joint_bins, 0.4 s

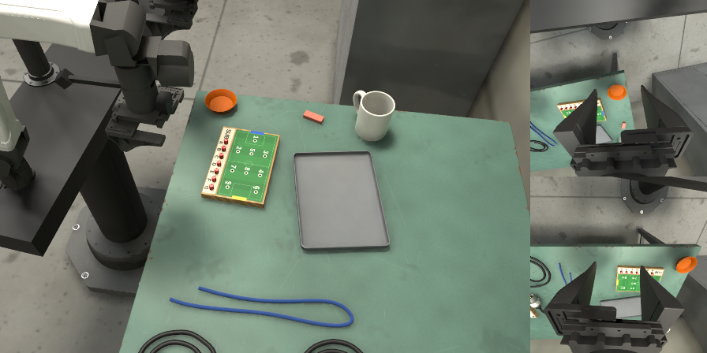R joints 12 9 87 83 89 11, 322 -233 1008, 0 2 -100, -1 100 2, 75. L joints 42 16 79 86 92 42, 271 73 1008, 2 2 -100, 0 100 2, 75. Camera 704 -765 1714, -13 57 -81, 97 23 1

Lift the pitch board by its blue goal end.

143 158 114 92 134 140 255 132 122 149 91 123 152 255
